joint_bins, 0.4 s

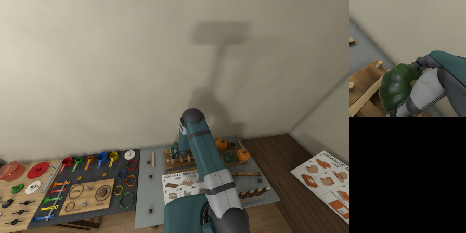R joints -12 62 115 -37 0, 549 118 136, 7 2 -100, 98 20 7, 92, tips 16 -7 124, 21 100 124, 4 100 124. Torso joints 936. Base. Camera 23 167 1033, 73 -6 -68, -8 -100 0

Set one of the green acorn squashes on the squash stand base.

128 127 118 155 125 204 128 129 128 128 128 128 129 129 128 128 128 128 128
